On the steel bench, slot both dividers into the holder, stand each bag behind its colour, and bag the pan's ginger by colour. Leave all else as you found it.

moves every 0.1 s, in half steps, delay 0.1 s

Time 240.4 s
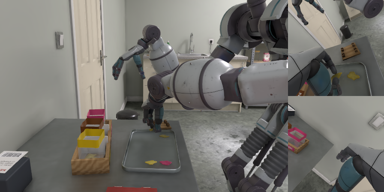C514 R480552548501600500400501490119t521486652i530630654m506630655e565588578 L508592470499600502541502409005t524462633i527428636m509445581e588518359

L483460485
L465446469
L444452449
L428464435
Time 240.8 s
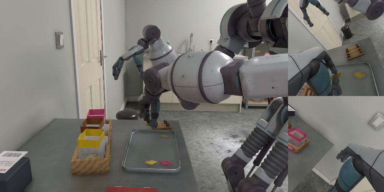C514 R481552548501600500400501490119t521486652i530630654m506630655e565588578 L498582461499600502541503409005t524462633i527428636m509445581e588514358

L422472431
L421478429e480488508
L421478429e476486510
L421476429498500501500
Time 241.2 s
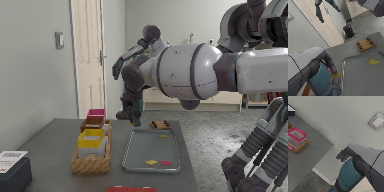C514 R480552548501600500400501490119t521486652i530630654m506630655e566588578 L481577446499600503540503409005t524462633i527428636m509445581e584512360

L423478430
L421474429
L421476429
L422480431e458492524
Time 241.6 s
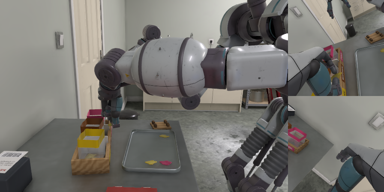C514 R481552548501600500400501490119t521486652i530630654m506630655e566588578 L467572433499600503540503408005t524462633i527428636m509445581e577512364

L424488432e455492527
L440498445
L465516469
L486520488
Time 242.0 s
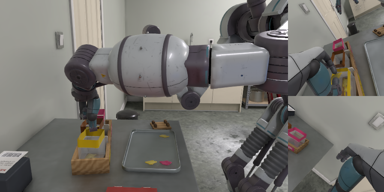C514 R480552548501600500400501490119t521486652i530630654m506630655e566588578 L454572421500600503540503408005t524462633i527428636m509445581e569512369

hold
hold
L502500499
hold
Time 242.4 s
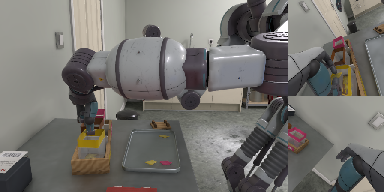C514 R481552548501600500400501490119t521486652i530630654m506630655e566588578 L454573421499600502540502409005t524462633i527428636m509445581e569512369

hold
Li500502499
L500498500t500499500i500501500
L500496500t500501500i500499500
L500496500
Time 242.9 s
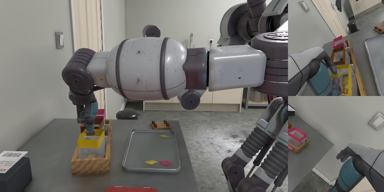C514 R481552548501600500400501490119t521486652i530630654m506630655e566588578 L454572421499600502540502409005t524462634i527428636m509445581e569512369

L500494500t500502500i500499500
L503494501t500503500i499494500m500501504
L518492501500502500500t500506500i499491500m500500507
L538494504497506499500t500509502i498489500m500500508
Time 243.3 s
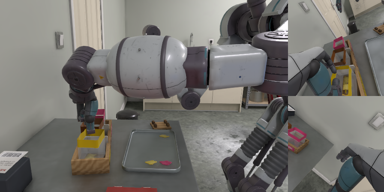C514 R480552548501600500400501490119t521486652i530630654m506630655e566588578 L455571421499600502540502408011t524466633i526422636m509446585e570512368

L562504505497510499500t500509501i499490499m500500507e542492470
L582518505497512499500t500504499e555496464
L591524506499514498500e561500464
L594526507499516498500t500498499m500500501e562500466
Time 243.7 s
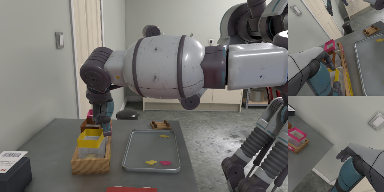C514 R481552548501600500400501490119t521486652i530630654m506630655e566588577 L474574422499600500531500405023t524473633i525412635m509446592e581511361

L596530506499516498500e561500468
L594530507499514498500t500499500e559498471
L589538506499514498500e553500476
L580552506498516496500
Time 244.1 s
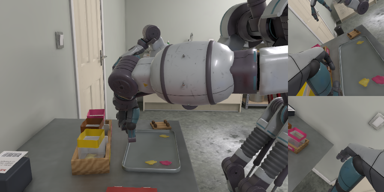C514 R481552548501600500400501490119t521486652i530630654m506630655e566588578 L491581424499600498522498402022t524472633i525412635m509446592e594510355

L556566505498512496500
L531570502499508498500
L516556502
L504534500500502500500
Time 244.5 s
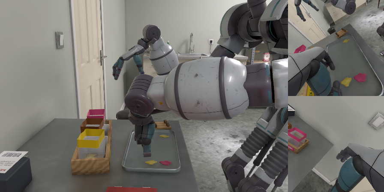C514 R480552548501600500400501490119t521486652i530630654m506630655e566588578 L500595424501600497515497401022t524472633i525412635m509446592e598514354

L500514500
hold
hold
hold
L513514505
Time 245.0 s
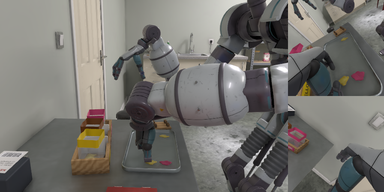C514 R481552548501600500400501490119t521486652i530630654m506630655e566588578 L500596424500600497515497401022t524472633i525412635m509446592e598515354

L524528512
L521528509
L507518506e498500501
L501512517
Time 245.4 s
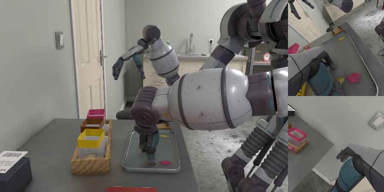C514 R481552548501600500400501490119t521486652i530630654m506630655e566588578 L503601426500600497515497401022t524472633i525412635m509446592e599516354

L500506532
L502506542i499500501
L502504542t500501501
L502496525
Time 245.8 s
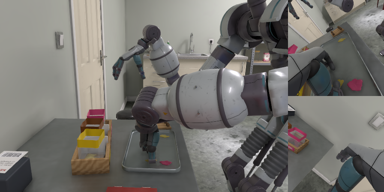C514 R481552548501600500400501490119t521486652i530630654m506630655e566588578 L503601433500600497515497401021t524471632i525413634m509446592e597517355

L499486503502500499500i499498501
L489478463506500500500
L481478432510500502500e520486490
L486486445507500501500
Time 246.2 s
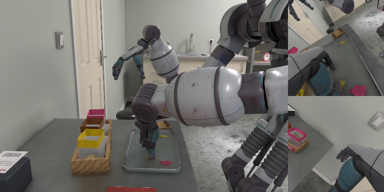C514 R480552548501600500400501490119t521486652i530630654m506630655e566588578 L501597428500600501515501401023t524472633i525412635m509446592e599516354

hold
hold
L499500503500500500500
hold
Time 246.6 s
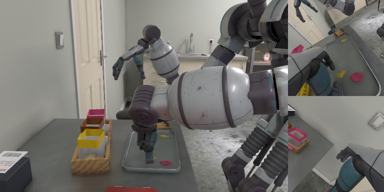C514 R480552548501600500400501490119t521486652i530630654m506630655e566588578 L501597425500600502515502401023t524472633i525412635m509446592e599515354

hold
hold
hold
L511512506t500496500i501504500
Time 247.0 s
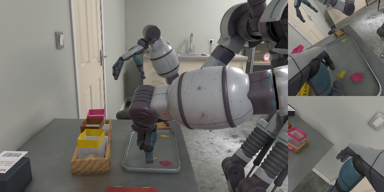C514 R481552548501600500400501490119t521486652i530630654m506630655e566588578 L501597425500600502515502401023t524472633i525412635m509446592e599515354

L519524509t500495500i501505500
L518526508i501505500
L510518502i500505500
Lt500498500i500505500
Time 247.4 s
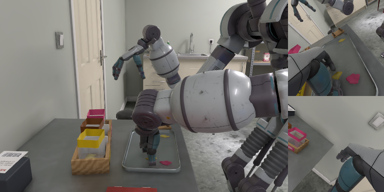C514 R481552548501600500400501490119t521486652i530630654m506630655e566588578 L504601426500600502515502401015t524467633i526418635m509446592e601517354

Lt500498500i501505500
Lt500497500i501505500
Lt500497500i501505500
Lt500497500i500504501
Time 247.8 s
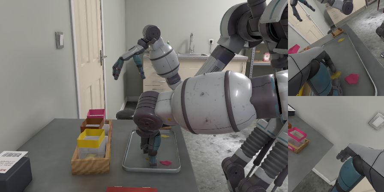C514 R481552548501600500400501490119t521486652i530630654m506630655e566588578 L504601426500600502515502401009t524465633i527424635m509446592e601517354

L500504500t500501500i499500500
Lt500499499i500501499m500500499
Lt500498499i500502499m500500496
hold
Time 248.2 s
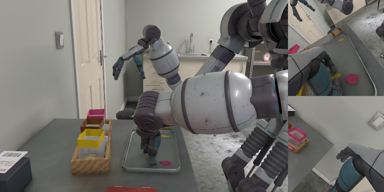C514 R481552548501600500400501490119t521486652i530630654m506630655e566588578 L504601426500600502515502401008t524464633i527425635m509446592e601517354

L499502498t500497499i500503499m500500496
L499494498t500496499m500500496
L500482500i500504499m500500496
L500460500m500500496
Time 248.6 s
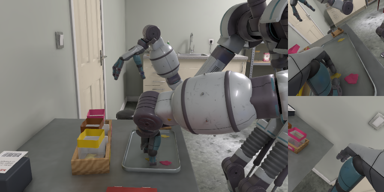C514 R480552548501600500400501490119t521486652i530630654m506630655e566588578 L504601426500600502515502401007t524463633i527426635m509446586e601516353

L500448500t500498500i500502500m500499497
L500462500m500499500
L500486500m500500501
Lt501497499i501503499m500500502
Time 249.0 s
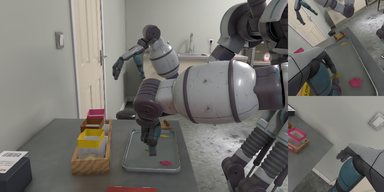C514 R481552548501600500400501490119t521486652i530630654m506630655e566588578 L504592426500600502515502401007t524463634i527426635m509445583e602514352

hold
L500502500
hold
hold
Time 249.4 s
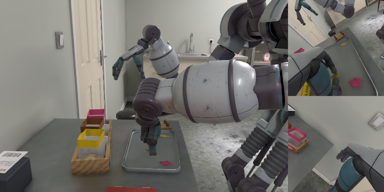C514 R481552548501600500400501490119t521486652i530630654m506630655e566588578 L504592426500600502515502401006t524463634i527427635m509445585e602514352

L500502500
hold
hold
hold
L491468499e495484498
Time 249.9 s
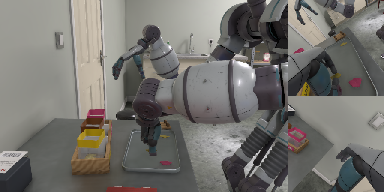C514 R480552548501600500400501490119t521486652i530630654m506630655e566588578 L504592426500600502515502401006t524463634i527427635m509445585e602514352

L478438498e487478499
L446430494e465488510
L417444493e440498523
L399456492e422502532
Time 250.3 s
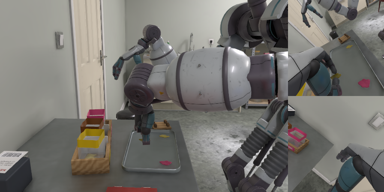C514 R481552548501600500400501490119t521486652i530630654m506630655e566588578 L491578425500600502515502401006t524463634i527427635m509445585e595511355

L392466490e416502539
L392470490
L392468490
L393476492t500496499i500503499m500500499
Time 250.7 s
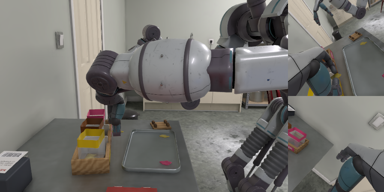C514 R480552548501600500400501490119t521486652i530630654m506630655e565588578 L471572423500600503514503401006t524463634i527427635m509445585e576512364

L399486492i500504499e416496559
L428504493t500495498m500500498e440494544
L464518496t501495498m500500498e471502525
L490516498i501504498m500500498
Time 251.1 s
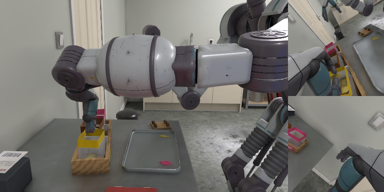C514 R480552548501600500400501490119t521486652i530630654m506630655e566588578 L455572422501600503514503401006t524462634i527427636m509445583e563512374

Lt501496498
L501500497t500497499i500503499
Lm500500502
hold
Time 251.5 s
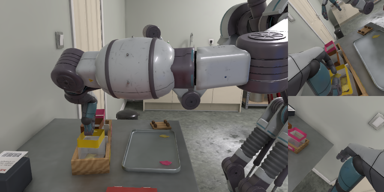C514 R481552548501600500400501490119t521486652i530630654m506630655e566588578 L455573422500600502515502401006t524462634i527427636m509445582e563512374

Li501503498m500500502
hold
L500498500
hold
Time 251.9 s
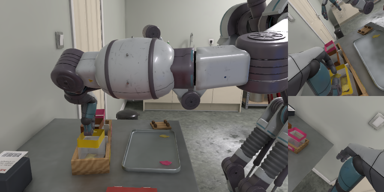C514 R481552548501600500400501490119t521486652i530630654m506630655e566588578 L455573422500600502515502401006t524462634i527427636m509445584e563512374

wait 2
Lt500498499i500501499
L500498500t501500500i500501500
L500496500t500501500i500499500
L500496500
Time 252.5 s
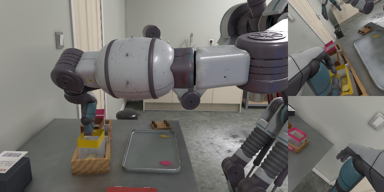C514 R481552548501600500400501490119t521486652i530630654m506630655e566588578 L455572422500600502515502401006t524463634i527427636m509445584e563512374

L500494500t500502500i500498500
L502494499t500504500i499494500m500500504
L520494501500504500500t500506501i499491500m500501506
L542498502500508500500t500508500i498489499m500501506
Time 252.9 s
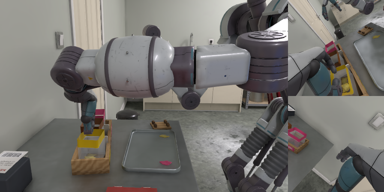C514 R480552548501600500400501490119t521486652i530630654m506630655e566588578 L456571422500600502513502401013t524467634i526421636m509446588e564512373

L569512504498512501500t500507501i499491500m500500504
L591528506497518499500t500503499i499495500m500500503e559504458
L604538507499522498500t500500499e563504459
L604538507499522498500e564504461
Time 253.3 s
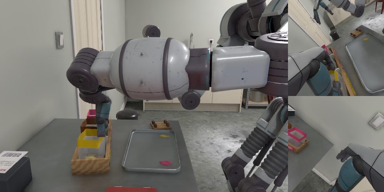C514 R481552548501600500400501490119t521486652i530630654m506630655e566588577 L474576423499600500501500400023t524472634i525412635m509446593e576513365

L604538507499520498500e563504463
L604540507499520498500e562506468
L604538507499522498500e559502471
L603540507499522498500e557500474
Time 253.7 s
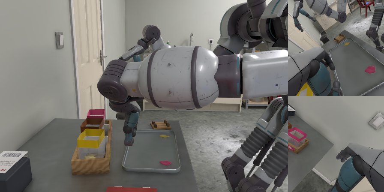C514 R480552548501600500400501490119t521486652i530630654m506630655e566588578 L496584424499600498486498401022t524472633i525412635m509446593e590513357

L596546506499520498500e550504479
L582548505499518498500e541502483
L552542505499512498500e523506493
L520530502
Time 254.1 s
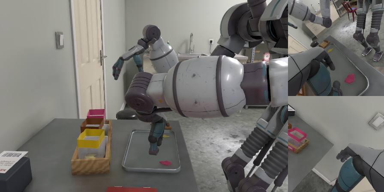C514 R481552548501600500400501490119t521486652i530630654m506630655e566588578 L513593425499600497474497403022t524472633i525412635m509446593e599514354

L503516501
hold
hold
hold
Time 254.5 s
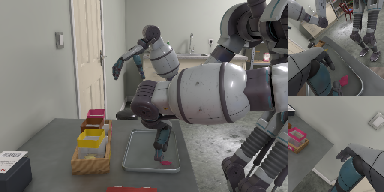C514 R480552548501600500400501490119t521486652i530630654m506630655e566588578 L514596425499600497473497404022t524472633i525412635m509446593e598515354

L514514497
L524528496
L518528497
L507518501
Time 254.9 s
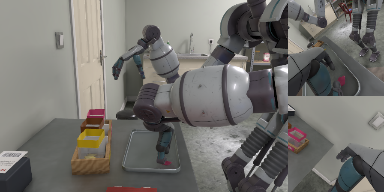C514 R481552548501600500400501490119t521486652i530630654m506630655e566588578 L517600425500600497473497404022t524472633i525412635m509446593e601516353

L502510516
L502506532
L501506539
L502504536
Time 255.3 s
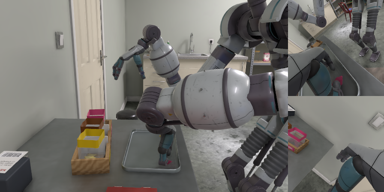C514 R481552548501600500400501490119t521486652i530630654m506630655e566588578 L518601430499600497473497404021t524471633i525413635m509446593e599517354

L501496523i500498501
L497486503
L480478472506500500500e498488496
L467478447510500498500e497488497
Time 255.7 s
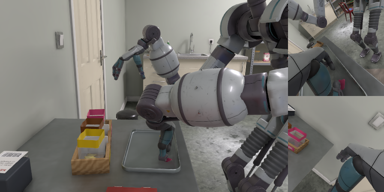C514 R480552548501600500400501490119t521486652i530630654m506630655e566588578 L516599431499600499473498404022t524472633i525411636m509446593e598516354

L474488459507500497500i500501500
L489496485504500498500
L500500500
hold
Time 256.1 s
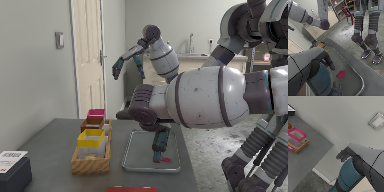C514 R480552548501600500400501490119t521486652i530630654m506630655e566588578 L513597425501600503473503404022t524472633i525412635m509446593e598516354

hold
hold
L512512502500512500500t500496500i500504500
L523524503500522500500t500495500i500505500
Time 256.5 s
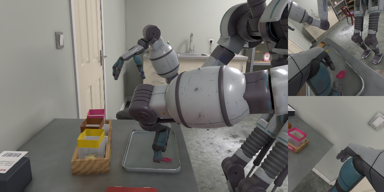C514 R481552548501600500400501490119t521486652i530630654m506630655e566588578 L513597425501600502472503404022t524472633i525412635m509446593e598516355

L520526502500516500500i501505500
L511518500500506500500i501505500
Lt500498500i501505500
L502504499t500498500i500505500
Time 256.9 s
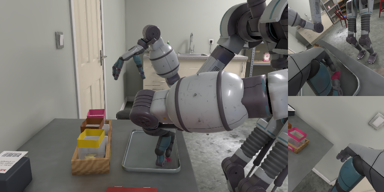C514 R481552548501600500400501490119t521486652i530630654m506630655e566588578 L517601426501600502463503407013t524466633i526420635m509446593e598518355

Lt500497500i500505500
Lt500497500i500505500
Lt500497500i500504500
Lt500500499i500501500
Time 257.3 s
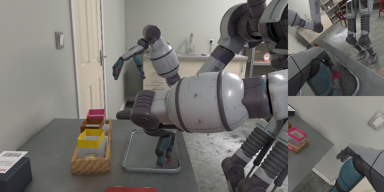C514 R481552548501600500400501490119t521486652i530630654m506630655e566588578 L517601426501600502463503407009t524464633i526425635m509446593e598518355

Lt500498499i500502499m500500497
Lm500501496
Lt500496499i500503499m500500496
L500502500m500500496
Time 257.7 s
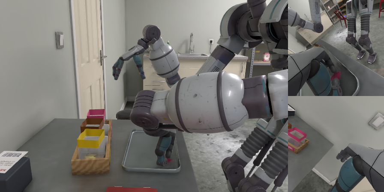C514 R481552548501600500400501490119t521486652i530630654m506630655e566588578 L517601426501600502463503407008t524464633i527425635m509447590e598518355

L500494500i501504499m500500496
L500482500m500500496
L498460501
L498448501t500496499i500503499m500500497
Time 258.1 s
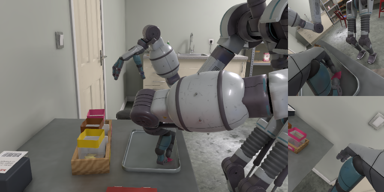C514 R480552548501600500400501490119t521486652i530630654m506630655e566588578 L517597426501600502463503407006t524463633i527426635m509446584e598516354

L500462500t501497499m500499498
Li500502500m500499500
hold
Lm500500502
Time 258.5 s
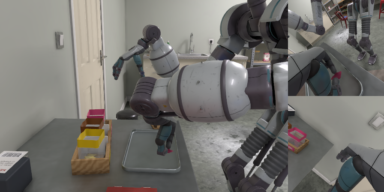C514 R481552548501600500400501490119t521486652i530630654m506630655e566588578 L517592426501600502463502407006t525463633i527427635m509445583e599515354

L496498502t500498500
L480484515e477494507
L458470530
L435466546t500497499i501503498m500500501
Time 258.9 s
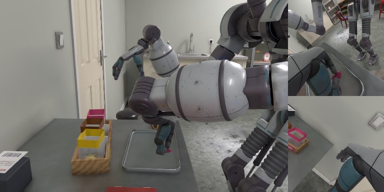C514 R481551548501600500400501490119t521486652i530630654m506630655e566588578 L513589429501600502463503407006t525463633i527427636m509445584e594514355

L422472558
L414474564
L416474563e415502550
L416474563
